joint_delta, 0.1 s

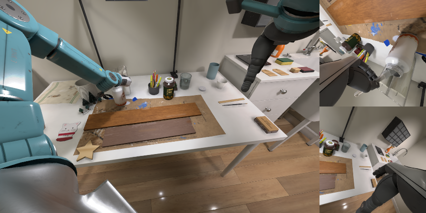R joints 130 6 -85 84 -99 93 -103, 526 35 395, 0 0 -100, 100 0 0, 96, tips 15 -12 123, 21 106 124, 4 106 125. L joints -23 125 -13 107 -3 -42 36, 535 614 192, 42 90 -16, -75 44 49, 3, tips 14 -37 125, 20 -56 126, 4 -56 126. Torso joints 227. Camera 168 50 547, 59 44 -68, 60 -80 0

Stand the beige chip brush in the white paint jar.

L500500500500500500500502t500501499i499499500m500497499
